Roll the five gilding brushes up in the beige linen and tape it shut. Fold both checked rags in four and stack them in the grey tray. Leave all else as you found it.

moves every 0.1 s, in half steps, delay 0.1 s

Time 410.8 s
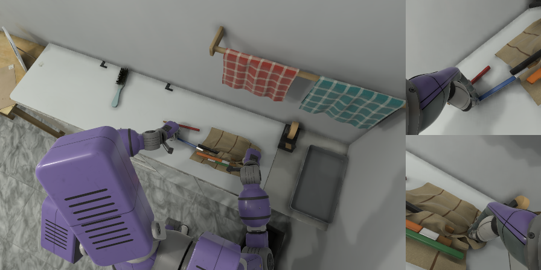C568 R526788330487599506540500591000t515546624i521552626m504545623r487546621e526747230 L445785361500600500454500411000t517458623i521446625m504446625r487451622e362716321

L489502506
L490500504
L490500504
L491500506
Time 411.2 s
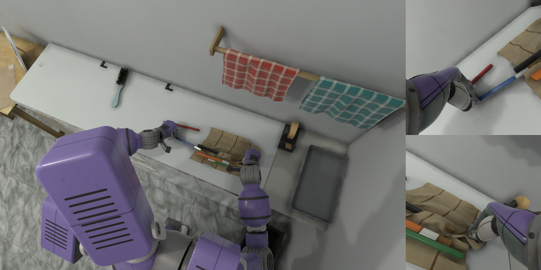C568 R526788330487599506540500591000t515546624i521552626m504545623r487546621e526747230 L442785362500600500454500411000t517458623i521446625m504446625r487451622e361715320

L491502506
L493502505
L496500503
hold
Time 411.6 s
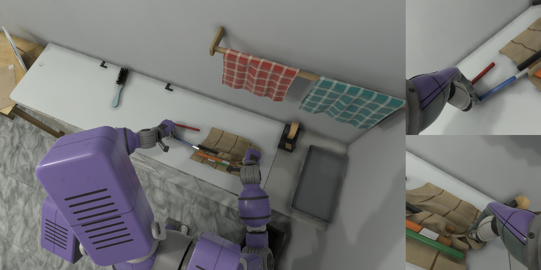C568 R526788330487599506540500591000t515546624i521552626m504545623r487546621e526747230 L440785363500600500454500411000t517458623i521446625m504446625r487451622e359714320

L500500500
hold
L498502502
L492500503
L487500506
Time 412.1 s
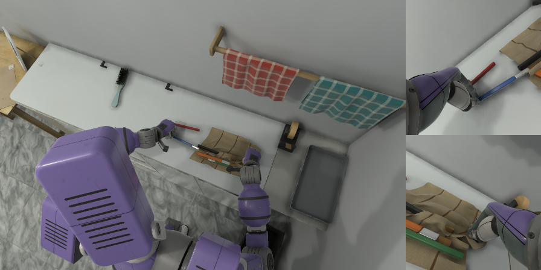C568 R526788330487599506540500591000t515546624i521552626m504545623r487546621e526747230 L440785363500600500454500411000t517458623i521446625m504446625r487451622e359713320

L481500509
L476500512
L474500513
L476500512
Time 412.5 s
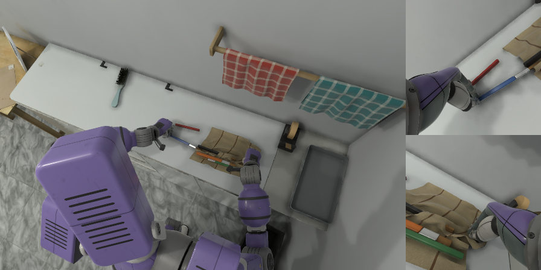C568 R526788330487599506540500591000t515546624i521552626m504545623r487546621e526747230 L436784365500600501454500411000t517458623i521446625m504446625r487451622e357712319

L476500512
L475500508
L474500502
L475500494
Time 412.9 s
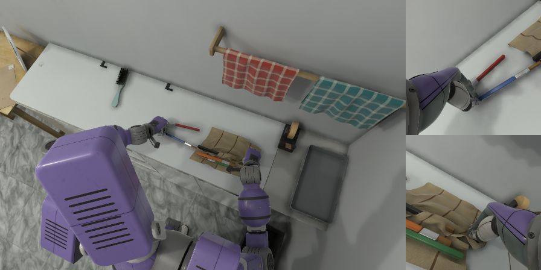C568 R526788330487599506540500591000t515546624i521552626m504545623r487546621e526747230 L430784367500600500454500411000t517458623i521446625m504446625r487451622e353709318

L478500488
L481500483
L486502478
L490502475
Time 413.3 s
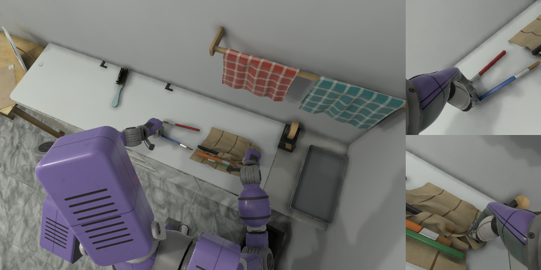C568 R526788330487599506540500591000t515546624i521552626m504545623r487546621e526747230 L425784365500600501454500411000t517458623i521446625m504446625r487451622e349707315

L489504473
L490504477
L493504483
L496504490
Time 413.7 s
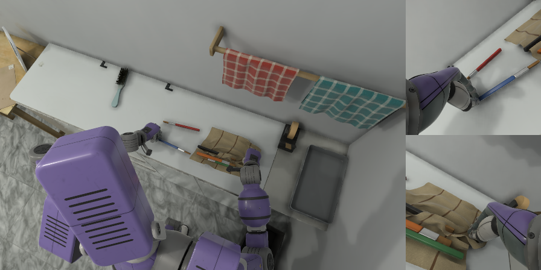C568 R526788330487599506540500591000t515546624i521552626m504545623r487546621e526747230 L422785359500600501454501411000t517458623i521446625m504446625r487451622e346705312

L499502496t500484493r500501500
L500502498
hold
hold
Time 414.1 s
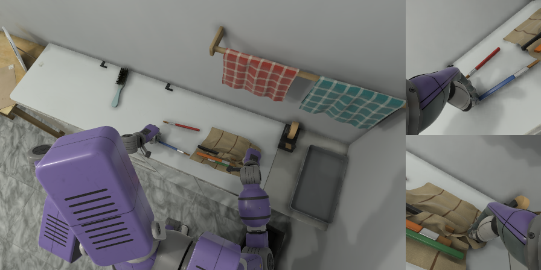C568 R526788330487599506540500591000t515546624i521552626m504545623r487546621e526747230 L422785358500600501454501411000t517458623i521446625m504446625r487452622e346705312

Lt500491497i500504499m500503499
Lt500499500i500501500m500501500
Lt500501500i500499500m500499500r500499500
Lt500502500i500498500m500498500r500498500
Lt500502500i500497500m500497500r500497500
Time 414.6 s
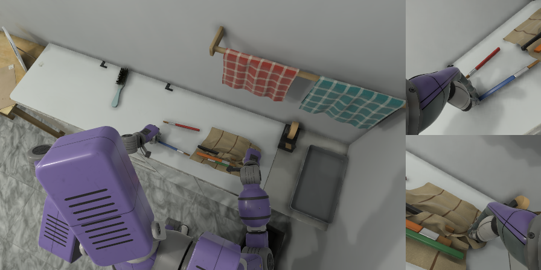C568 R526788330487599506540500591000t515546624i521552626m504545623r487546621e526747230 L422785358500600501454501411000t517459624i521446626m504446626r487452621e346705312

Lt500503500i500497500m500497500r500496500
Lt499510501i500492500m500492500r500492500
Lt499517501i500489500m500489500r500481501
Lt498518500r500485500
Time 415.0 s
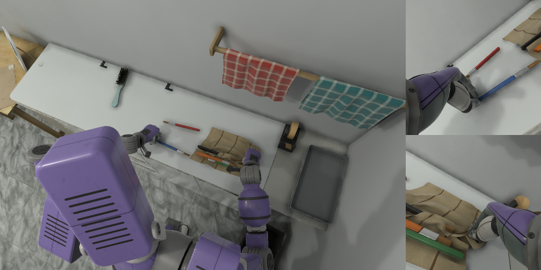C568 R526788330487599506540500591000t515546624i521552626m504545623r487546621e526747230 L422785358500600500454500411012t516466624i521439625m504439625r487444621e346705312

Lt499507500r500490500
Lt499500500i500498500
hold
Lt500498500
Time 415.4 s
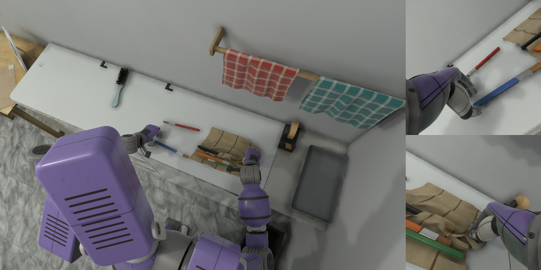C568 R526788330487599506540500591000t515546624i521552626m504545623r487546621e526747230 L422785358500600500454500411030t515477624i521432625m504432626r487431622e346705312

hold
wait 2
L502484502
L508466501e497480507
L528460497500498500500
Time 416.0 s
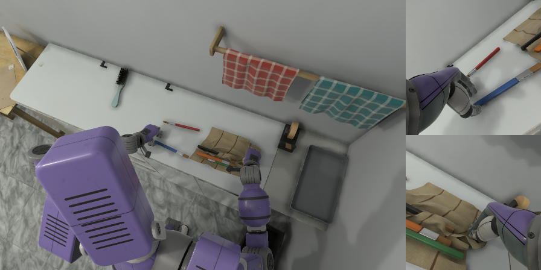C568 R526788330487599506540500591000t515546624i521552626m504545623r487546621e526747230 L422783358500600501454501411028t515475624i521432625m504432626r487431622e346703313

L550464493502496498500
L567476488502496498500
L575484487504496499500
L577490485
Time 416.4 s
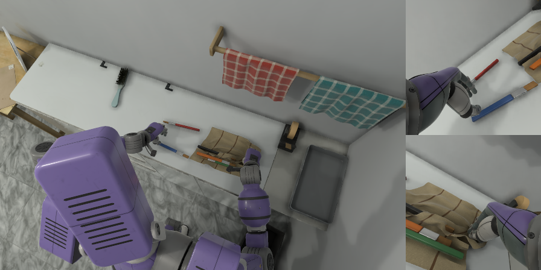C568 R526788330487599506540500591000t515546624i521552626m504545623r487546621e526747230 L432777356501600501456502410028t515475624i521432625m504432626r487431622e350706316

L577494485502498498500
L579496486502496498500e563540526
Ri499488495 L579498486502496500500e569538525
L579500486e570536518
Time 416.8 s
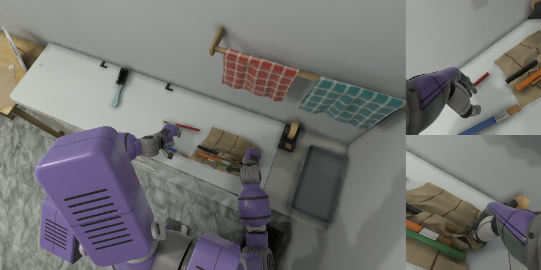C568 R526788330488599506540500591000t515546624i521552626m504545623r487546621e526747230 L451775353502600503459504409028t515475624i521432625m504432626r487431622e366718322

L577506487e571534514
R499508496 L575514487e573532510
L573520487498500500500
R500510498 L561518489
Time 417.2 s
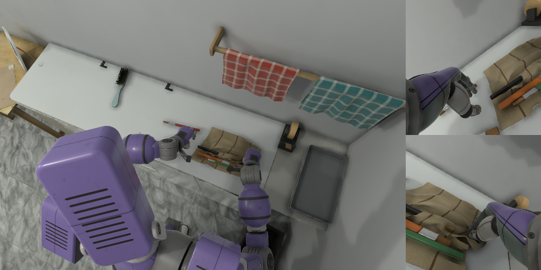C568 R526788330488599506541500591000t515546624i522553626m504545624r487546621e526747229 L468777350502600504459504409028t515475624i521432625m504432626r487431622e383725324

L541516493
L520510497
L506504499
hold
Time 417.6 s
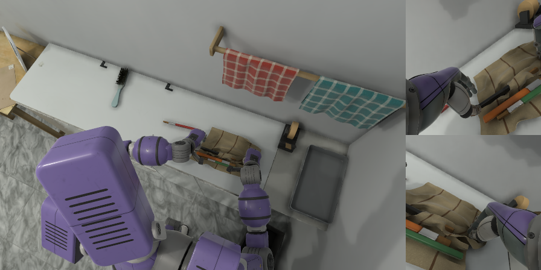C568 R526788330488599506541500591000t515546624i522552626m504545623r487546621e526747230 L475779348502600503459503409028t515475624i521432625m504432626r487431622e388728324

hold
L498504500t500496500i500505500m500505500r500505500
L498506500498500500500
L496510501t500496500
L496512499498500502500m500501499
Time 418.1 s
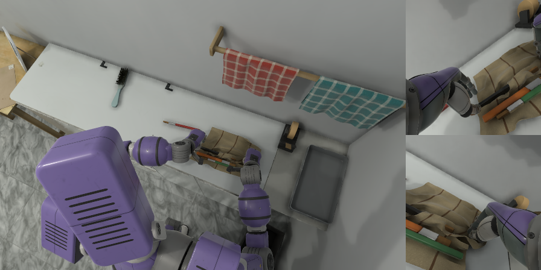C568 R526788330488599506541500591000t515546624i522552626m504545623r487546621e526747230 L475780348502600502459503409021t515472624i521436626m504436626r487435622e388728324

L494514499496500503500t501493499i500505499m500502499
L496514499t500501500i500501500m500500499
L496510499t500500501i500499500m500499500
L496508499498500502500t500502501
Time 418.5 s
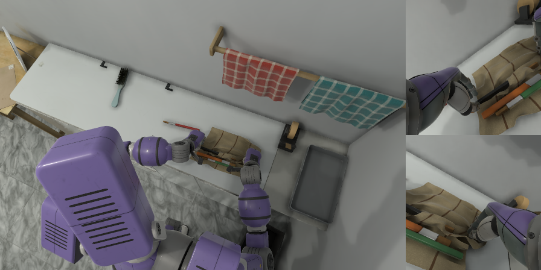C568 R526788330488599506541500591000t515546624i522552626m504545623r487546621e526747230 L474783348501600500459501409016t515469624i521439625m504438624r487436622e387728323

hold
hold
hold
L502502502
L502506502
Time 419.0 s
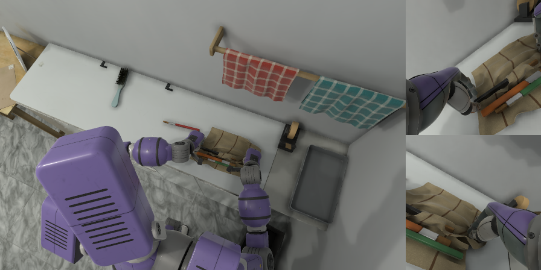C568 R526788330488599506541500591000t515546624i522552626m504545623r487546621e526747230 L473784348500600500459500409018t515470625i521437625m504436625r487436622e387728323

L500508500
L500508500
L500508500
L500508500
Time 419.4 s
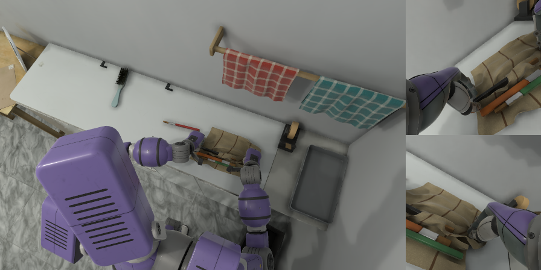C568 R526788330488599506541500591000t515546624i522552626m504545623r487546621e526747230 L473786348500600500459500409018t515470625i521437625m504436625r487436622e387729322

L500508500
L500508502
L502506502
L502504500
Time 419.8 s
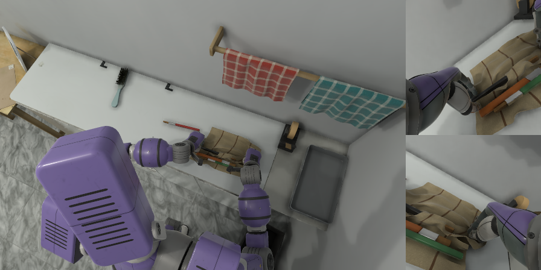C568 R526788330488599506541500591000t515546624i522552626m504545623r487546621e526747230 L473787348500600500459500409018t515470625i521437625m504436625r487436622e388730322

hold
hold
hold
hold
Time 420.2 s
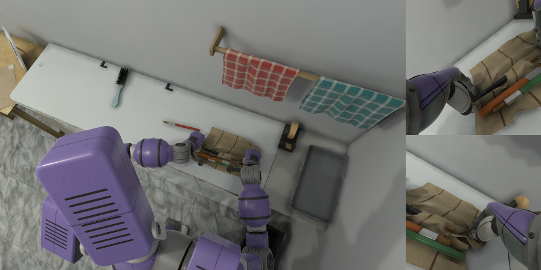C568 R526788330488599506541500591000t515546624i522552626m504545623r487546621e526747230 L473787348500600500459500409018t515470625i521437625m504436625r487436622e388730322

Lt500495500i500503500m500502501r500504500
Lt500494500i500505500m500504501r500505500
Lt500494500m500505500r500505500
Lt500494500i500505500m500506500r500505500
Lt500494500i500501500m500506500r500505500
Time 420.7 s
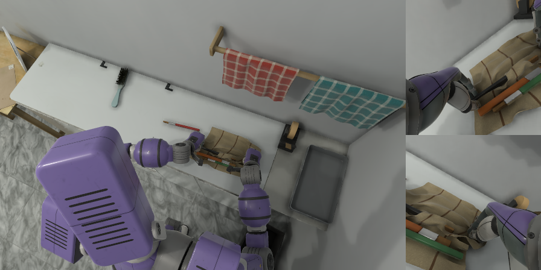C568 R526788330488599506541500591000t515546624i522552626m504545623r487546621e526747230 L473787348500600500459500409010t515465625i521440626m504440626r487441622e388730322

Lt500492499m500500499r500505500
Lt500491498i499505499m500503499r500506500
Lt501485495i499510498m500506498r500505500
Lt502479492i499514496m500509497
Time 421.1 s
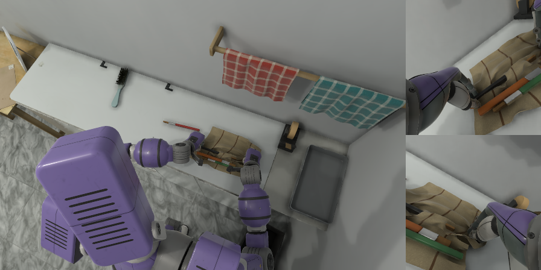C568 R526788330488599506541500591000t515546624i522552626m504545623r487546621e526747230 L473787348500600500459500409009t515464626i521440626m504440626r487447622e388730322

Lt502478491i499514495
Lt500477492
Lt497478492
hold
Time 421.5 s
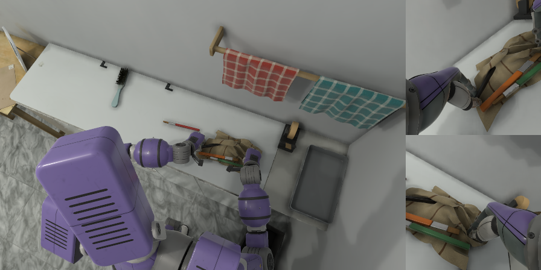C568 R526788330487599506540500591000t515547624i522552626m504545623r487546621e526747230 L473787347500600500459500409004t521462625i520439627m504448624r487450622e388730322

hold
hold
hold
L498498502
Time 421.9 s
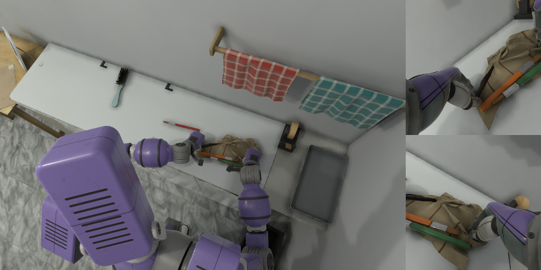C568 R526788330488599506540500591000t515547624i522552626m504545623r487546621e526747230 L473787348500600500460500409004t522462625i520438627m504448624r487450622e388730322

L496496503
L494494503
L494494503
L494496503t497483493i500515495r500501500
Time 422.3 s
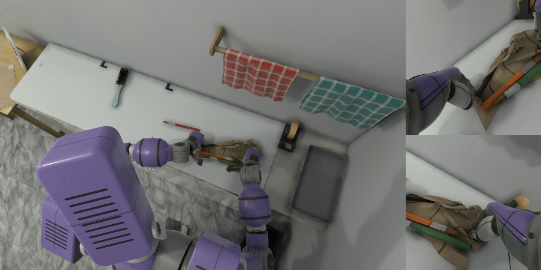C568 R526788330488599506540500591000t515547624i522552626m504545623r487546621e526747230 L472786348500600500459500409003t519461625i520439627m504446625r487450622e387729322

L492498503
L491500506t498482493e491490506
L491500506
L491498506
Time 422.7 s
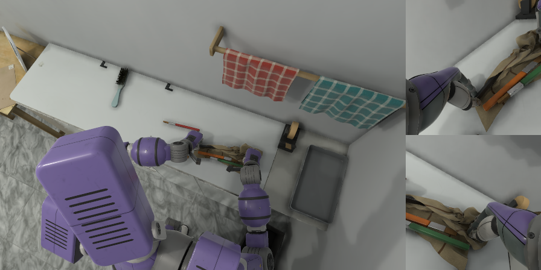C568 R526788330488599506540500591000t515547624i522552626m504545623r487546621e526747230 L471786349500600500459500409004t518462625i521440627m504445625r487451622e385728323

L490500504t499481493m501505498
Ri498488496 L489500504t499480493i499515495
L489500506t499480492
L489500506m500506498
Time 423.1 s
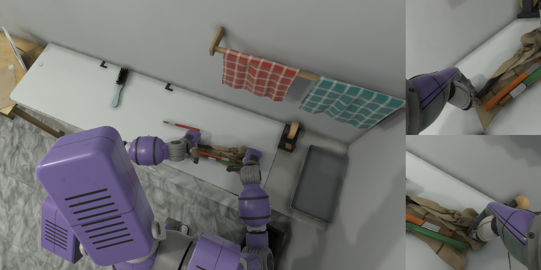C568 R526788330488599506540500591000t515547624i522552626m504545623r487546621e526747230 L468785350500600500459500409004t518462625i521441627m504444625r487451622e383727323

L491500506
L489500506
L489500506
L492500503
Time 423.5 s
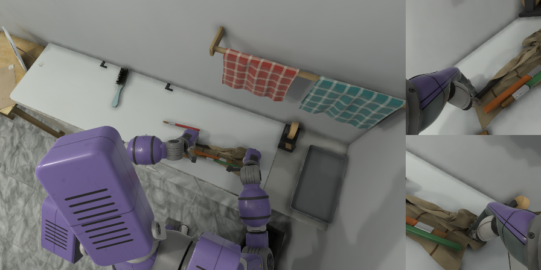C568 R526788330488599506540500591000t515547624i522552626m504545623r487546621e526747230 L466785351500600500459500409004t518461625i521441627m503444626r487451622e381726323

hold
hold
hold
hold
hold
hold
Lm501507497
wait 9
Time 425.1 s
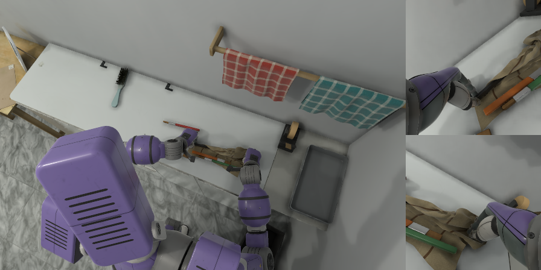C568 R526788330488599506540500591000t515547624i522552626m504545623r487546621e526747230 L465785351500600500459500409004t518461625i521441627m504444626r487451622e380726323

hold
Lt498481493m501508496
hold
hold
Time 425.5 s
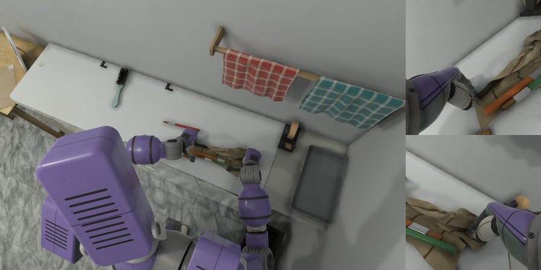C568 R526788330488599506540500592000t515547624i522552626m504545623r487546621e526747230 L466785351500600500459500409004t518461625i521441627m504444626r487451622e380726323

hold
hold
L498502502
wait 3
L500500500
L504502499
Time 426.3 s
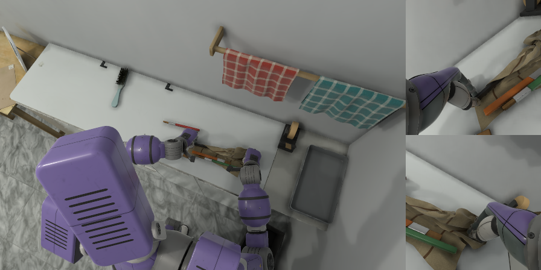C568 R526788330488599506540500592000t515547624i522552626m504545623r487546621e526747230 L465785351500600500459500409004t518461625i521441627m504444626r487451622e380726323

L506504499
L508504497
L510504496
L510504496
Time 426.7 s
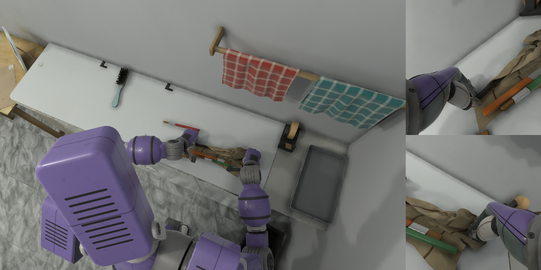C568 R526788330488599506540500591000t515547624i522552626m504545623r487546621e526747230 L466786351500600500459500409004t518461625i521441627m504444626r487451622e381727323

L508504497
L506502497
L504502499
hold
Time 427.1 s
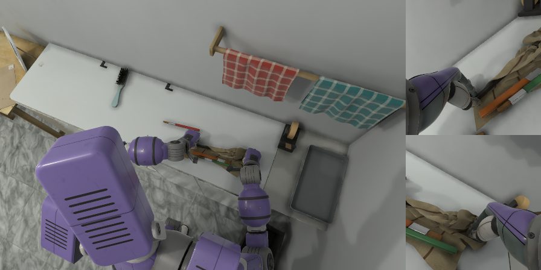C568 R526788330488599506540500591000t515547624i522552626m504545623r487546621e526747230 L468787350500600500459500409004t518461625i521441627m504444626r487451622e383727322

L502500500
hold
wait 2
Li500513496
Lt498484494i500510496m500507496
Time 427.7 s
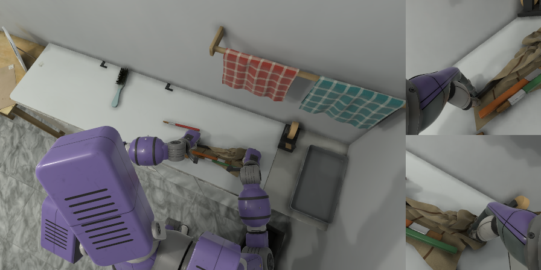C568 R526788330488599506540500591000t515547624i522552626m504545623r487546621e526747230 L468787350500600500459500409004t518461625i521441627m504444626r487451622e383728322

Lt499494498i500504499m500503499
Lt500501500i499500500m500499500
Lt500501500i499499500r500498500
Lt500501500i499498500m500498500r500497500
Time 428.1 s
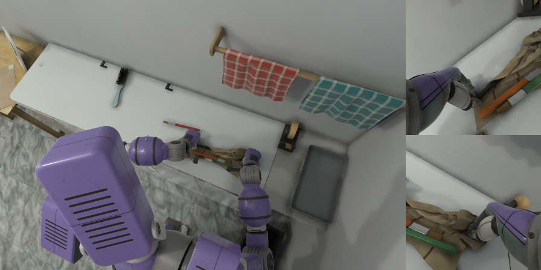C568 R526788330488599506540500591000t515547624i522552626m504545623r487546621e526747230 L468787350500600500459500409007t519463625i521440627m504443626r487451622e383728322

Lt499502500i500498500m500497500r500496500
Lt499505500i500496500m500495500r500494500
Lt498510499i500493499m500491500r500486500
Lt498511499i500492499m500490500r500483500
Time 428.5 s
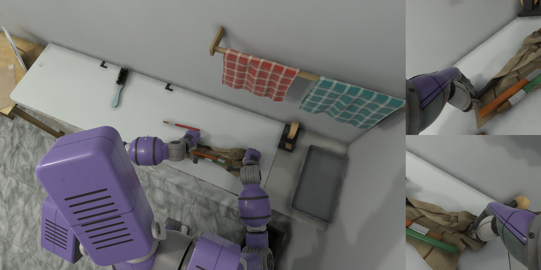C568 R526788330488599506540500591000t515547624i522552626m504545623r487546621e526747230 L468787350500600500459500409014t518467625i521437627m504439626r487445622e383728322

Lt498508499
Lt498504500i500498500r500494500
Lt499501500
Li500501499
